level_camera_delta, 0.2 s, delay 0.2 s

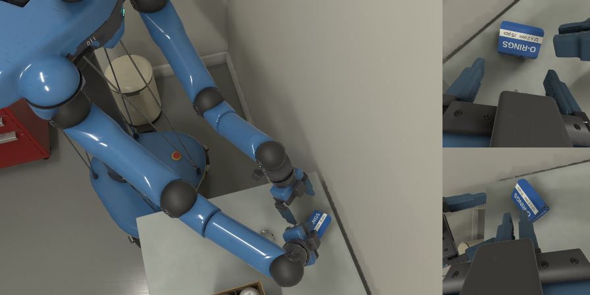R 215 1102 325, 40 69 61, 42 46 -79, 13. L 200 1124 403, 43 85 -30, -57 0 -82, 94. Base. Camera 2062, -2 88 47, 100 2 0

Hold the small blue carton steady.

R501505497502501497500 L515536486499501499500 B500500500
